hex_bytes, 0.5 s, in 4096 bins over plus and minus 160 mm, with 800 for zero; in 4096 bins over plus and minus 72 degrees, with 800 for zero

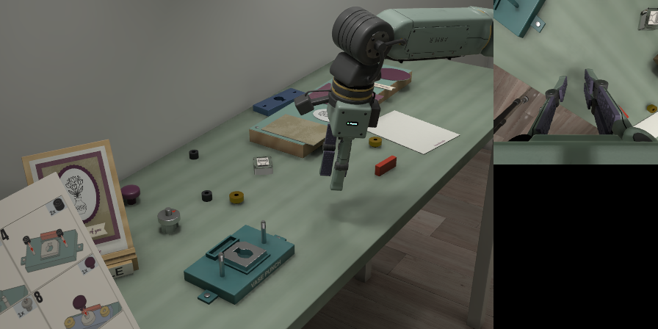R 124 576 1002, -13 99 8, -2 -9 100, 30. Base. Camera 660, -2 48 88, 100 4 0

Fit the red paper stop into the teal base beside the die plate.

4D5C7A78B8027BF5BFBFD800800800
